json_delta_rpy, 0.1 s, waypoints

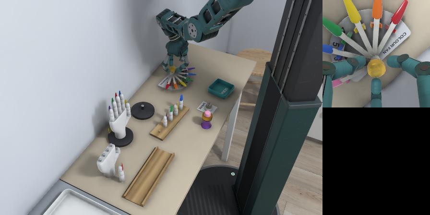R 242 -385 68, 14 -5 -99, 91 -39 15, 41, tips 0 -29 152, 25 14 152, -25 15 152. Base. Camera 395 846 997, -6 -72 -69, -100 8 0

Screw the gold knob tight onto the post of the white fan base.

{"arm": {"position": {"x": 1.0, "y": -0.4, "z": -0.1}, "rotation": {"roll": -0.5, "pitch": 0.1, "yaw": 26.0}, "thumb": {"thumb_x": 0.0, "thumb_y": 0.3, "thumb_z": 0.9}, "index": {"index_x": -0.1, "index_y": 0.4, "index_z": 0.0}, "middle": {"middle_x": -0.5, "middle_y": 0.4, "middle_z": 0.0}}, "base": {"forward": 0.1, "left": 0.0, "turn_left": 0.1}}
